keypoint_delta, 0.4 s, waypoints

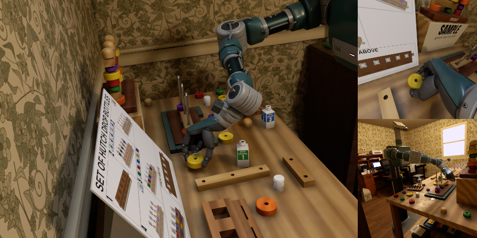R -7 540 797, -25 91 -32, -80 -1 60, 28, tips 15 16 124, 15 74 125, 6 44 70, -10 40 62, -21 39 56. Base. Camera 572, -5 45 89, 100 10 0

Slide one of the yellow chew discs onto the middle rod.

R532436564488499508512500491t500512498i501487498m500500496r500500497l500500497
